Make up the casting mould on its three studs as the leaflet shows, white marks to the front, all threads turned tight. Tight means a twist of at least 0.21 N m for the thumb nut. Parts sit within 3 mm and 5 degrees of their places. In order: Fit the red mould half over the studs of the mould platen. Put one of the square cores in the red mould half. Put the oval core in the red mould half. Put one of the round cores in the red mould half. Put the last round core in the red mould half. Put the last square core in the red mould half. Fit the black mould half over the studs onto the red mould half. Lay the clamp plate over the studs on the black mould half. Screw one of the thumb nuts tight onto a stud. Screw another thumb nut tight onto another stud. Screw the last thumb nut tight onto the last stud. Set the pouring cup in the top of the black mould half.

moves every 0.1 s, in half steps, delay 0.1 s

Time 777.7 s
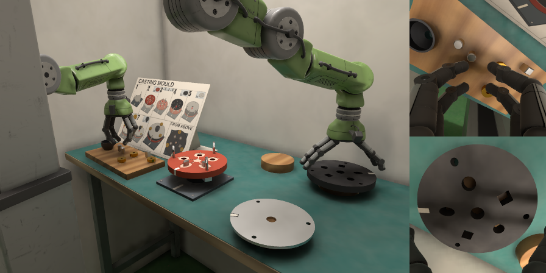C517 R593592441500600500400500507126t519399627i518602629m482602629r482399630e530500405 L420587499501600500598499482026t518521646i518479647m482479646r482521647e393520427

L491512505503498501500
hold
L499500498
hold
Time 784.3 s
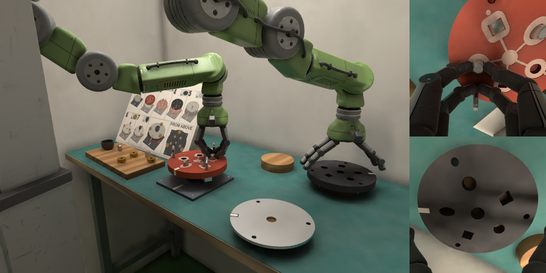C517 R593592441500600500400500507126t519399627i518602629m482602629r482399630e530500405 L502585462500600500400500507014t518515646i518485646m482492644r482508644e428520437

Lt500507500i500492500m500491502r500510502
Lt500507500i500492500m500491502r500509502
Lt500506501i500493501m500493502r500506502
L498496501r500504501
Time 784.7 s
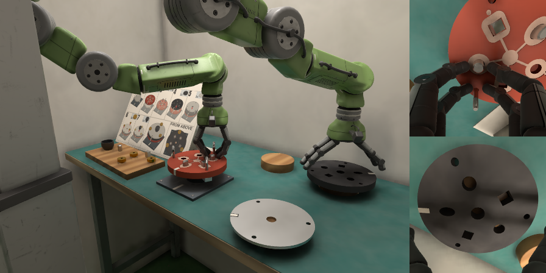C517 R593592441500600500400500507126t519399627i518602629m482602629r482399630e530500405 L502585462500600500400500507025t518521646i518480646m482484645r482516645e428520437

L498472501t500501500i500499500m500499500r500501500
Re503496501 L492444502500504500500t500494498i500508498m500507498r500494498e501496502
Re503502501 L469430516500514500500t500489497i500515496m500513496r500487496
L441432533500528500500t500500501i500500501m500497501r500503501
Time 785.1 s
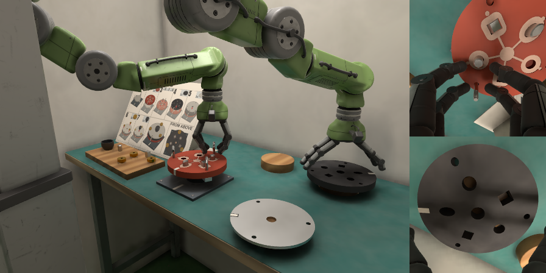C517 R593592441500600500400500507126t519399627i518602629m482602629r482399630e530500405 L502580462500600500400500508029t518523646i518478646m482482646r482518646e428519437

L411462551501542502500t500503502i500496502
L390496564501552502500t500504502
L382516570498556501500
L382522570500556500500
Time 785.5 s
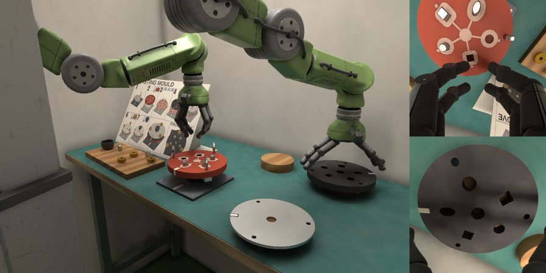C517 R593592441500600500400500507126t519399627i518602629m482602629r482399630e530501405 L485571472500600500407500536025t518521647i518480646m482480646r482519646e416521437

L383524568501556502500
L383524568501558502500
L383522568501556502500
L381522569503556501500
